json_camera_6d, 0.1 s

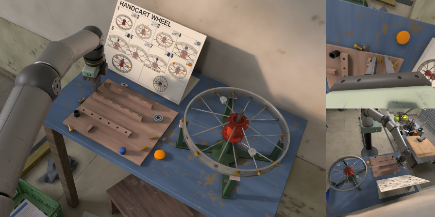R -253 -87 1232, -8 66 75, 21 -72 66, 22. Camera 916, 9 -66 -75
{"arm": {"position": [-0.253, -0.087, 1.232], "rotation": [-0.973, -0.214, 0.081, 0.213, -0.722, 0.658], "gripper": 0.022}}

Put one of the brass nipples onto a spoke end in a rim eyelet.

{"arm": {"position": [-0.255, -0.080, 1.237], "rotation": [-0.981, -0.185, 0.053, 0.174, -0.730, 0.661], "gripper": 0.022}}
